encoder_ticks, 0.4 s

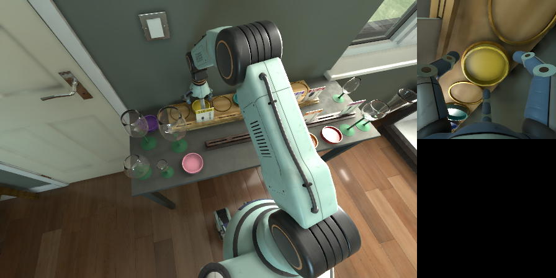R joints -9 50 76 -1 48 10, 582 102 45, -1 0 -100, 100 0 -1, 106, tips 0 -61 147, 52 30 147, -53 30 147. Torso joints 286. Base. Head -14 62. Camera 34 195 717, 45 -11 -88, -24 -97 0
1940,2618,2907,2032,2593,2167,106,0,-61,147,52,30,147,-53,30,147,286,0,0,2048,1891,2756

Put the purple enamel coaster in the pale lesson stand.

1927,2545,2910,2032,2661,2214,106,0,-61,147,53,30,147,-52,30,147,286,0,0,2048,1893,2756
